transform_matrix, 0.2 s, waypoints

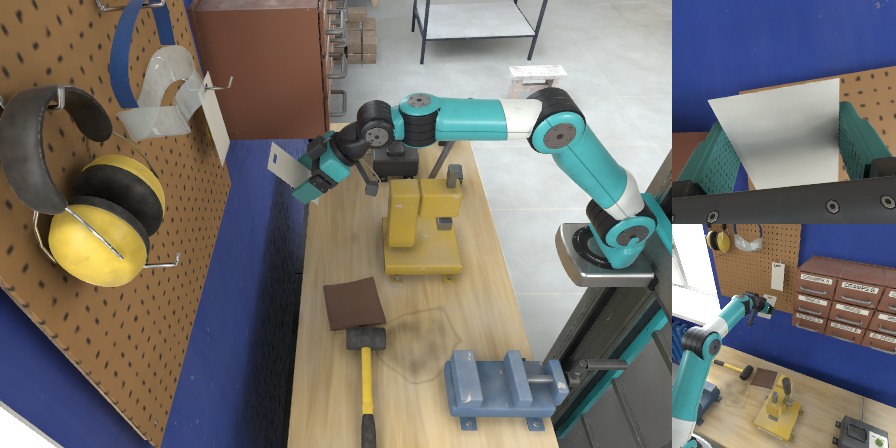R 915 -70 486, 74 0 -67, -1 100 0, 80. Camera 813 630 1090, 4 -69 -72, -100 -2 -4
matrix: -0.669 -0.006 0.743 0.915 -0.007 1.000 0.002 -0.070 -0.743 -0.004 -0.669 0.486; gripper: 0.080

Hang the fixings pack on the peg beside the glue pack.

matrix: -0.669 -0.006 0.744 0.914 -0.007 1.000 0.002 -0.070 -0.744 -0.004 -0.669 0.506; gripper: 0.077
